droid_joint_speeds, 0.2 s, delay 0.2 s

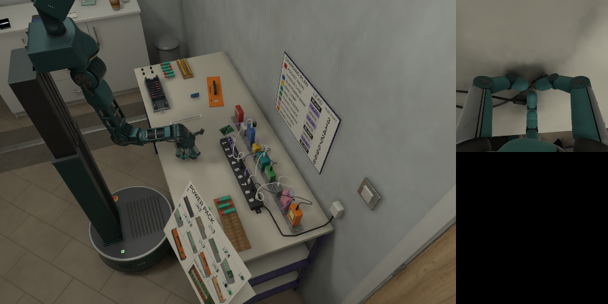R joints 26 3 106 37 -101 91, 409 -101 3, 11 -13 -99, -36 -93 8, 15, tips 0 -16 136, 14 8 136, -14 8 136. Torso joints 733. Base. Camera 221 -1145 1298, 22 60 -77, 94 -34 1

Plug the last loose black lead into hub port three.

[0.00, 0.00, -0.05, -0.01, 0.04, -0.02, 0.90, 0.000, 0.000, 0.000, 0.000, 0.000, 0.000, 0.000, 0.000, 0.000, -0.001, 0.000, 0.000, 0.00]
